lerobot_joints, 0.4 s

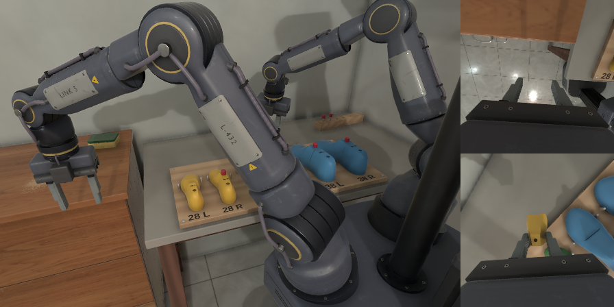R joints -37 42 -19 83 -20 57 85, 543 -62 107, 21 -10 -97, -80 -60 -11, 35. L joints 17 21 -34 77 -2 71 -58, 376 560 130, 0 0 -100, -18 -98 0, 60. Torso joints 403. Base. Camera -195 458 499, 79 -38 -49, -45 -89 -3
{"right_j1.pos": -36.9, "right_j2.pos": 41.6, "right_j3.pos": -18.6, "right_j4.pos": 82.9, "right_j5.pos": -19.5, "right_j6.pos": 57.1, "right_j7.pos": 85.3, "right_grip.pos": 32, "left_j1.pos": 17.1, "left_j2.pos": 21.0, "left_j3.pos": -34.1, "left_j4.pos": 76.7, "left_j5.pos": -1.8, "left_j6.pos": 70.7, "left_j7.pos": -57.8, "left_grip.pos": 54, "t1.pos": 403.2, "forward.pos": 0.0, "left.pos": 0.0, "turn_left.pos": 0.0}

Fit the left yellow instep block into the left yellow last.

{"right_j1.pos": -45.3, "right_j2.pos": 46.2, "right_j3.pos": -13.4, "right_j4.pos": 80.6, "right_j5.pos": -19.4, "right_j6.pos": 58.5, "right_j7.pos": 84.8, "right_grip.pos": 0, "left_j1.pos": 17.1, "left_j2.pos": 21.0, "left_j3.pos": -34.1, "left_j4.pos": 76.7, "left_j5.pos": -1.8, "left_j6.pos": 70.7, "left_j7.pos": -57.7, "left_grip.pos": 54, "t1.pos": 403.2, "forward.pos": 0.1, "left.pos": 0.0, "turn_left.pos": 0.0}
